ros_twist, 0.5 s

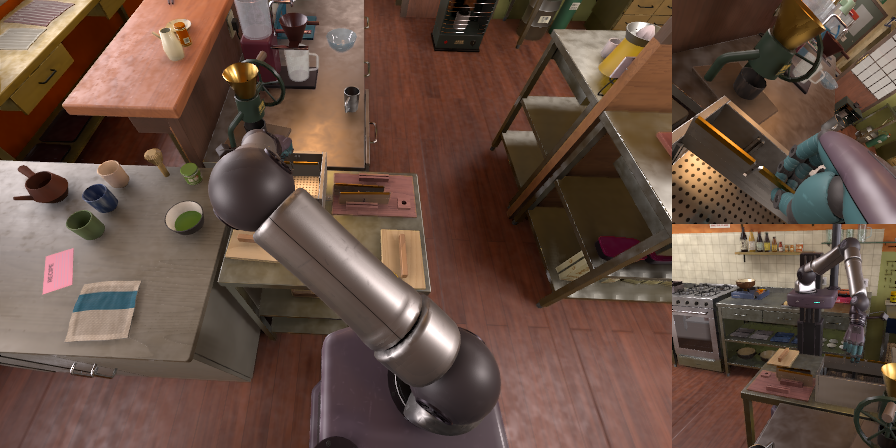R 648 333 156, 8 -6 -99, 100 1 8, 0, tips 16 43 123, 22 56 122, 4 56 125, -10 40 66, -21 39 59. Camera 12 157 850, 53 0 -85, 1 -100 0

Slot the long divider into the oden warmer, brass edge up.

twist: {linear: {x: 0.001, y: -0.002, z: -0.009}, angular: {x: 0.03, y: 0.01, z: 0.00}}
gripper: {position: 0.000}
thumb: {thumb_x: 0.000, thumb_y: 0.000, thumb_z: 0.000}
index: {index_x: 0.000, index_y: 0.000, index_z: 0.000}
middle: {middle_x: 0.000, middle_y: 0.000, middle_z: 0.000}
ring: {ring_x: 0.000, ring_y: 0.000, ring_z: 0.000}
little: {little_x: 0.000, little_y: 0.000, little_z: 0.000}
